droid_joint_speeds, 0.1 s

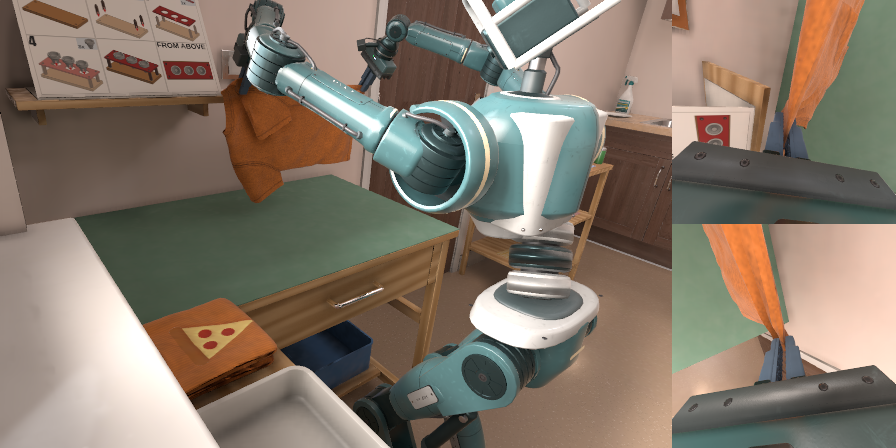R joints 117 26 -99 61 90 -75 -55, 674 -196 380, 57 1 -82, 82 0 57, 7. L joints 116 30 -97 61 88 -76 -59, 674 229 380, 57 0 -82, -82 1 -57, 4. Torso joints 351. Base. Camera -373 796 516, 69 -61 -39, -64 -77 7

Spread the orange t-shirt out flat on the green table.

[-0.07, 0.22, -0.04, 0.45, -0.13, 0.10, 0.25, 0.93, -0.08, 0.20, -0.03, 0.42, -0.12, 0.09, 0.24, 0.96, 0.000, 0.000, 0.000, 0.00]
